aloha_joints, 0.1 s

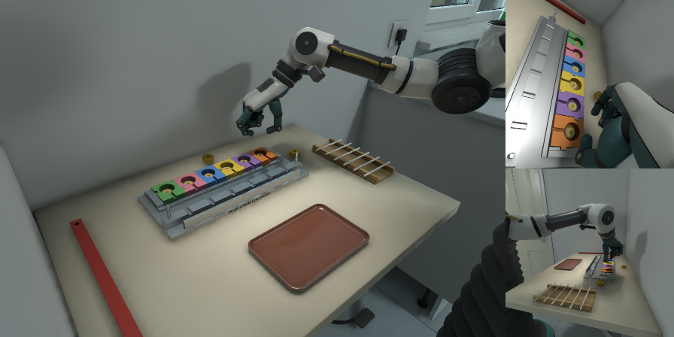R joints 27 26 76 42 -71 -31, 557 -383 75, 0 -1 -100, 92 40 0, 18, tips 17 24 106, 17 70 108, 6 44 74, -9 40 66, -21 39 60. Torso joints 426. Base. Camera 508 326 425, 8 -84 -53, -99 -10 2
[0.469, 0.461, 1.319, 0.738, -1.246, -0.542, 0.19, 0.017, 0.024, 0.106, 0.017, 0.070, 0.108, 0.006, 0.044, 0.074, -0.009, 0.040, 0.066, -0.021, 0.039, 0.060, 0.426, 0.000, 0.000, 0.000]

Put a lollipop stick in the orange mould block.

[0.463, 0.464, 1.329, 0.736, -1.247, -0.528, 0.15, 0.018, 0.028, 0.106, 0.018, 0.065, 0.108, 0.006, 0.044, 0.074, -0.010, 0.041, 0.066, -0.021, 0.039, 0.060, 0.426, 0.000, 0.000, 0.000]
